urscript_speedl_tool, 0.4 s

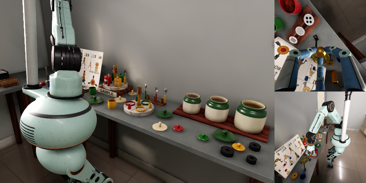R -541 414 1412, 2 99 12, -94 -3 34, 24, tips 0 -19 145, 18 11 146, -17 10 146. Base. Camera 1322, 1 36 93, 100 -2 0

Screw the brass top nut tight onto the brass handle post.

speedl(in_tool([-0.016, -0.289, -0.033, -0.01, 0.00, -0.12]), a=5)
rq_move(239)
set_thumb([0.000, 0.000, 0.000])
set_index([0.000, 0.000, 0.000])
set_middle([0.000, 0.000, 0.000])
set_base([0.000, 0.000, 0.000])
